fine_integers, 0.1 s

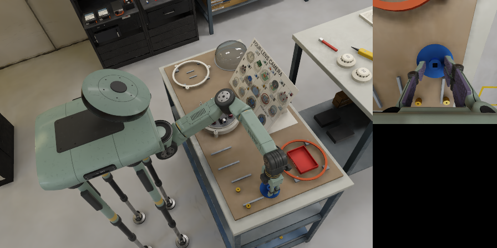R 602 -348 36, 0 0 -100, 3 -100 0, 42. Base. Camera 236 -816 1312, 9 60 -80, 93 -33 -14
60240,-34757,3558,-31389,-522,53,4205,0,0,0

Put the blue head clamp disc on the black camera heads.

60240,-34757,3559,-31395,-526,50,1802,2,13,1
